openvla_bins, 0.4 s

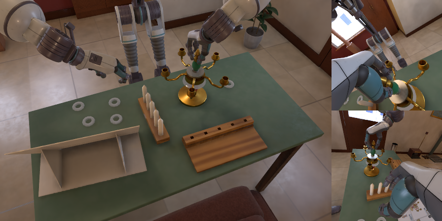R -210 -135 967, 7 32 94, 98 15 -12, 53, tips 22 21 153, 34 94 155, 9 95 155. L 132 -226 1054, -1 62 78, 48 69 -54, 16, tips 21 -38 152, 35 -75 154, 9 -73 154. Base. Camera 941, 0 -62 -79

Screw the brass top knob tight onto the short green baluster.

128 128 128 128 128 128 115 128 128 128 128 128 128 128 128 128 127 128 128 129 186 202 2 129 127 127 128 129 128 128 129 128 128 128 128
